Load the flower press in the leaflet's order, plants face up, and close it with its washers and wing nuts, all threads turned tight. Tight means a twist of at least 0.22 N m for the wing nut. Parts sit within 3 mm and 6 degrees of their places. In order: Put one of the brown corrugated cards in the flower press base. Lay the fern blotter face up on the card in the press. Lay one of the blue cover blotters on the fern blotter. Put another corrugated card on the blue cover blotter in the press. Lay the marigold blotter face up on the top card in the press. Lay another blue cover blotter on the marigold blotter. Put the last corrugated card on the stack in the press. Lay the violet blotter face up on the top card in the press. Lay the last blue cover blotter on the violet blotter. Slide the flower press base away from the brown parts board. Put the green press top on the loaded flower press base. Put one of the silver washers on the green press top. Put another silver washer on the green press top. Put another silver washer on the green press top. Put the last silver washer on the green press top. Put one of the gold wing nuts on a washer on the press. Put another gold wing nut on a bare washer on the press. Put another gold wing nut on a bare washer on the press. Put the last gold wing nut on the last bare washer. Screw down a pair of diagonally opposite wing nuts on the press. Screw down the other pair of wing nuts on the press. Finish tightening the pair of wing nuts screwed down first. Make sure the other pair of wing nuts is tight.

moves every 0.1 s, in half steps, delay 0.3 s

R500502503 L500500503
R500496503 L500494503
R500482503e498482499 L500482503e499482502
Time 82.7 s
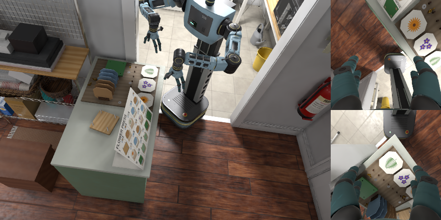C555 R498772578500600500569500428112t519434631i519566631m481566631r481434631e479737650 L536764485500600500430500572112t519566631i519434631m481434631r481566631e612716486

R502464501e500466497 L500464503e500466500
R502452501e500450500 L500452503e500450500
R503454503e502450501 L502454504e500450500
R500468503e502462501 L502466504e500462500
R500484503
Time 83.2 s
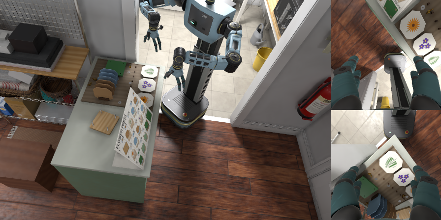C555 R497770578500600500569500428112t519434631i519566631m481566631r481434631e479735650 L536762485500600500430500572112t519566631i519434631m481434631r481566631e612714486

hold
hold
hold
B500501499
B501506490
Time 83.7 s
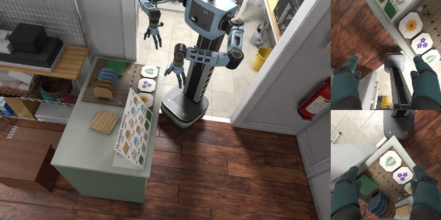C555 R498763578500600500569500428112t519434631i519566631m481566631r481434631e479728650 L536756485500600500430500572112t519566631i519434631m481434631r481566631e612707486

B502516475
B504527460
B506535447
B507541438
B508544432
B508545431
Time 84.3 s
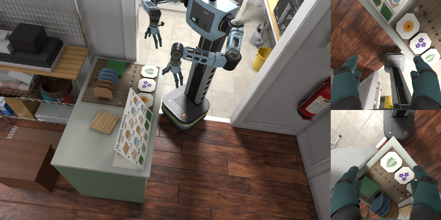C555 R499763581500600500564500423112t519434631i519566631m481566631r481434631e486728652 L531755485500600500436500577112t519566631i519434631m481434631r481566631e607707480

B507543434
L486504506 B506538442
B506530453
B504520467
B501510483
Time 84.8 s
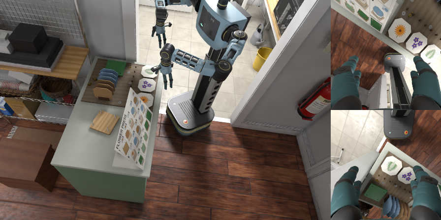C555 R509763583499600500544501410112t519434631i519566631m481566631r481434631e512728658 L517755483500600500456500590112t519566631i519434631m481434631r481566631e587707461

B501505495
B505507500
B511515501
B516523501
B521530501
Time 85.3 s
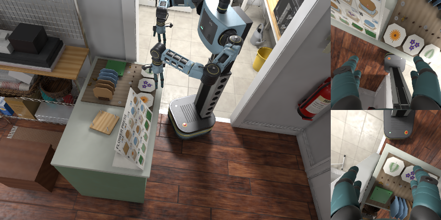C555 R510764585500600500534500406112t519434631i519566631m481566631r481434631e523728658 L507756484500600500466500594112t519566631i519434631m481434631r481566631e577707454

B527538500
B531543500
B533546501
B535550501
B537553500
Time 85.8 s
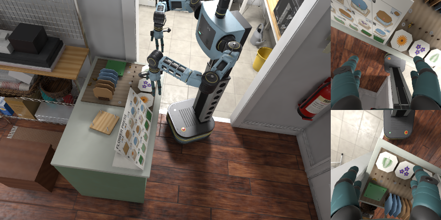C555 R505764568500600501534501406112t519434631i519566631m481566631r481434631e518728642 L502756467500600500466500594112t519566631i519434631m481434631r481566631e574707438

B539555500
B541556501
B541557501
R503498499 B540557500
B539555500
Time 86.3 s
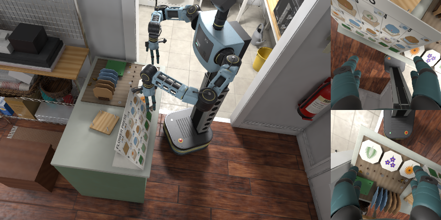C555 R499763542500600500534500406112t519434631i519566631m481566631r481434631e509728609 L496755440500600499466500594112t519566631i519434631m481434631r481566631e565707406

B537552500
B534548501
B531543501
B527538500
B523532500
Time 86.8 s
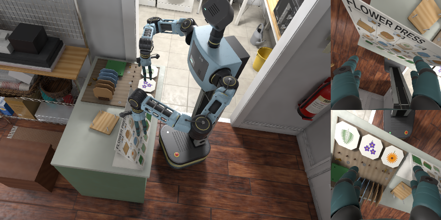C555 R488763500500600500534500406112t519434631i519566631m481566631r481434631e499728574 L485756399500600500466500594112t519566631i519434631m481434631r481566631e555707370

B518526500
B513519500
B508512500
hold
hold
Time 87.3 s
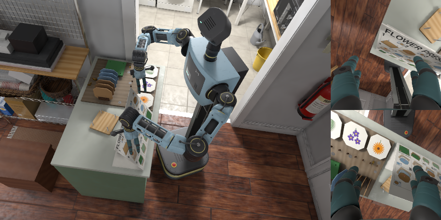C555 R481763477500600501535500406112t519434631i519566631m481566631r481434631e493728551 L478756376500600500465500594112t519566631i519434631m481434631r481566631e549707347

hold
hold
hold
hold
hold
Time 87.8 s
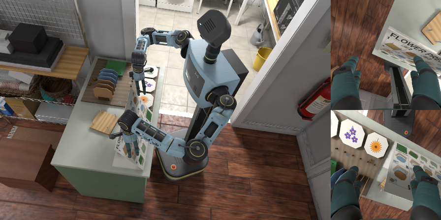C555 R480763474500600500535500406112t519434631i519566631m481566631r481434631e492728547 L478756373500600500465500594112t519566631i519434631m481434631r481566631e548707343

hold
hold
hold
Lt500505498i500495498m500495498r500505498
Lt500515492i500485492m500485492r500515492
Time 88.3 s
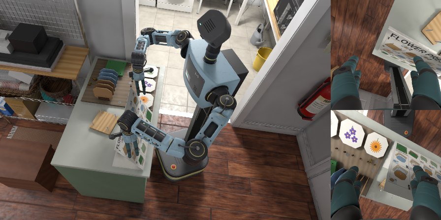C555 R480763474500600500535500406112t519434631i519566631m481566631r481434631e492728547 L478756373500600500465500594112t519566631i519434631m481434631r481566631e548707343

Lt500523486i500476486m500476486r500524486
Lt500522484i500477484m500477484r500523484
Lt500514489i500484488m500484488r500516488
Lt500507494
hold
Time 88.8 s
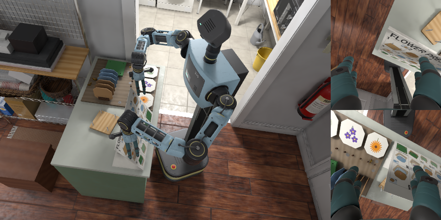C555 R480763474500600500535500406112t519434631i519566631m481566631r481434631e492728547 L478756373500600500465500594112t519580624i519421625m481421625r481579625e548707343

hold
hold
Rt500494497i500506497m500506497r500494497
Rt500484492i500516492m500516492r500484492
Rt500477486i500524486m500524486r500476486
Rt500478485i500523484m500523484r500477484
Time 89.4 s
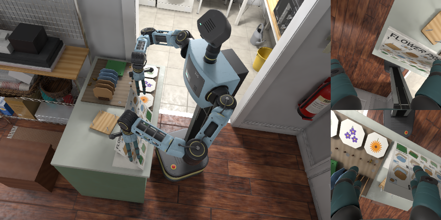C555 R480763474500600500535500406112t519434631i519566631m481566631r481434631e492728547 L478756373500600500465500594112t519594613i519406613m481406613r481594613e548707343

Rt500486489
hold
hold
hold
E503501
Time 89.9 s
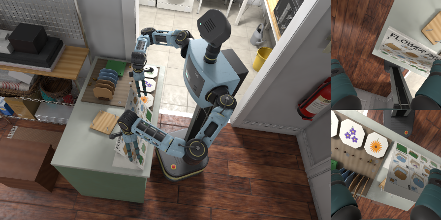C555 R480763474500600500535500406112t519407614i519592615m481592615r481408615e492728547 L478756373500600500465500594112t519595613i519406613m481406613r481594613e548707343

E519504
E542508
E559511
E555510
hold
hold
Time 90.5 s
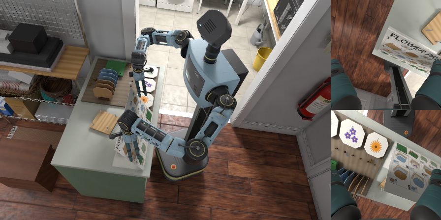C555 R480763474500600500535500406112t519405613i519593614m481593614r481407614e492728547 L478756373500600500465500594112t519595613i519406613m481406613r481594613e548707343

hold
hold
hold
hold
hold
R492478509500504500500t500512508i500488508m500488508r500512508e495482504 L501498510500490500500t500488508i500512507m500512507r500488507
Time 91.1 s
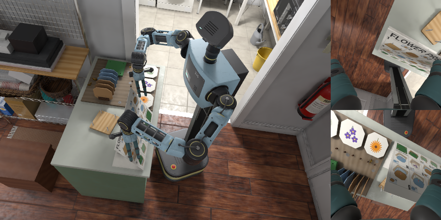C555 R480763474500600500535500406112t519405613i519593614m481593614r481407614e492728547 L478756373500600500465500594112t519595613i519406613m481406613r481594613e548707343

R478458519500508500500t500514509i500487509m500487509r500513509e493462512 L499494521500476500500t500486509i500513508m500513508r500487508
R453442534500514500500i500487508m500487508r500513508e493444522 L495490542500450500500t500487508
R428442549500520500500t500511507i500489507m500489507r500511507e499438528 L492486561500426500500t500495503i500504502m500504502r500496502
R403476559500522500500t500511507i500491506m500491506r500509506 L487482580500404500500
R385520567500524500500t500513508i500487508m500487508r500513508 L484478592500390500500t500494503i500509505m500509505r500491505
R372556571499526502500t500513505i500487506m500487506r500513506 L483478598500382500500t500499501i500503502m500503502r500497502
R367576572501526503500t500512503i500486504m500486504r500514504 L484478601500378500500t500494503i500509505m500509505r500491505
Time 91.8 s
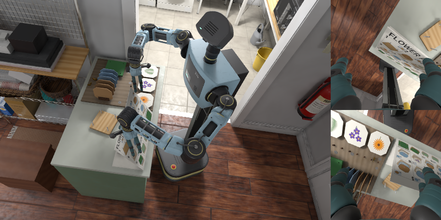C555 R474756478500600500529500404112t519420623i519579623m481579623r481421623e491721550 L477755378500600500446500584112t519580622i519418621m481418621r481582621e546707345

R367584565501526503500t500511502i500488502m500488502r500512502 L485480602500376500500t500502499i500498499m500498499r500502499
R371586554501524503500t500513500i500487500m500487500r500513500 L488482601500376500500
R378588532501524503500t500512500i500488500m500488500r500512500 L492486602500376500500
R384588512502522504500t500511500i500489500m500489500r500511500 L495488601500376500500
R391586493501522506500t500512500i500489500m500489500r500512500 L495488601502376501500
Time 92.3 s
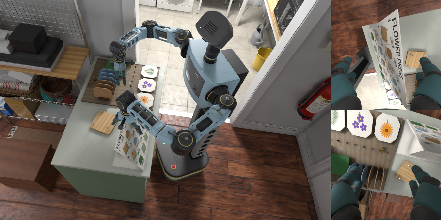C555 R449765491501600500512499401105t519440631i519561631m481561631r481439631e493719553 L473751397500600500402500521112t519576625i519424625m481424625r481576625e536706354

R397582482501520506500t500512500i500489500m500489500r500512500 L495490601502376501500
R416572480502516504500t500511500i500489500m500489500r500511500 L495490601502376501500
R435556483502514504500t500512500i500489500m500489500r500511500 L495490601500378500500
R461536487t500512500i500488500m500488500r500512500 L496490597500382500500
R481520493t500512500i500488500m500488500r500512500 L495490589502392501500
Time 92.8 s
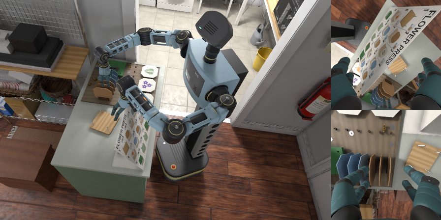C555 R426782494502600499496499400069t519459631i519544631m481544631r481456631e487725540 L471748417500600499420500440112t519579623i519421623m481421623r481579623e527705366

Rt500513500i500488500m500488500r500512500 L498492570502416501500
Rt500508500i500487500m500487500r500513500 L500494549502440501500
R502500497t500506500i500488500m500488500r500512500 L502496527502464501500
Rt500505498i500493498m500494498r500506498
Rt500515494i500481492m500481492r500519492
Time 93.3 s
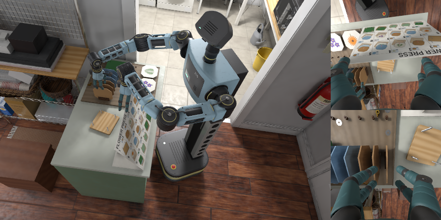C555 R416789492501600500490500400034t519478631i519528631m481528631r481473631e483727529 L469747436501600500484500401112t519579623i519421623m481421623r481579623e521704380

Rt500505498i500492497m500492497r500508497
Rt500509496i500483493m500482493r500518493
Rt500493504i500507504m500507504r500493504
Rt500493503
Rt500493503
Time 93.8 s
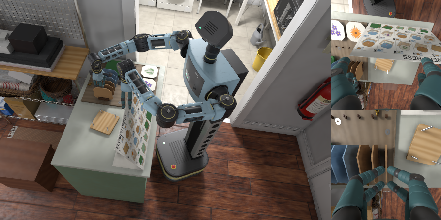C555 R416790491500600500490500400001t519492628i519509627m481509627r481492627e483727529 L469746439500600500500500400112t519579623i519421623m481421623r481579623e520703383

R506496499 L505498496
R507496497 L508498495
hold
R506496499
hold
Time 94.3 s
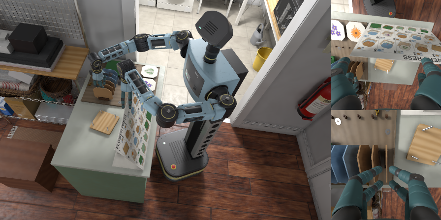C555 R416790492500600500490500400013t519485631i519514631m481515631r481486631e483727529 L469746439500600500499500400112t519579623i519421623m481421623r481579623e520704383

hold
hold
R504516498 L505496492504510505500
R502536497 L507490481509522513500
R503552495 L511482460517542525500
R502554497 L515474439526562538500
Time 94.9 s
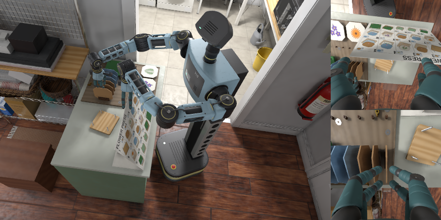C555 R417789492500600500490500400015t519485631i519515631m481516631r481485631e483727529 L470746439500600500499500400112t519579623i519421623m481421623r481579623e520704382

R505544496 L519466422536580549500
R504528498501500503500 L522462412540592556500
L523460408542598560500
R504504500t500505500i500495500m500495500r500505500 L523460408541600562500
L518464412538594560500
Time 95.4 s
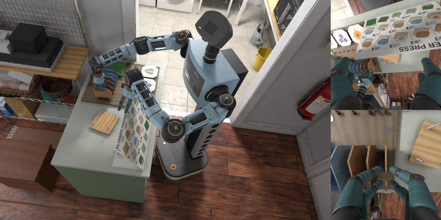C555 R416799491501600500490500400015t519485631i519515631m481516631r481485631e484729526 L471742430482597519463512408112t519579623i519421623m481420623r481579623e527706366

Rt500505500i500495500m500495500r500505500 L514468421533582552500
Rt500505500i500495500m500495500r500505500 L510476440526560540500
Rt500505500i500495500m500495500r500505500 L506484461519540526500
Rt500505500i500495500m500495500r500505500 L506492480509522515500
R502496501t500503499i500495498m500496498r500504498
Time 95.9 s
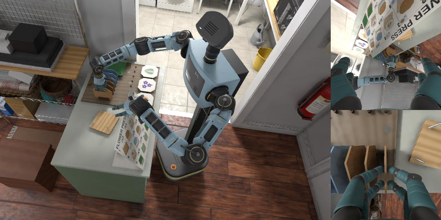C555 R417800491500600500490500400006t519489631i519511631m481511631r481489631e484730526 L474735415473579555415507448112t519579623i519420623m481420623r481580623e549716344

R502486501t500507496i500487494m500488494r500512494
R502470501t500512493i500480489m500481489r500519489 L502498501502502501500
R503446502t500513493i500479488m500480489r500520489
R503422502498500499500
R505398508490498496500i500480489
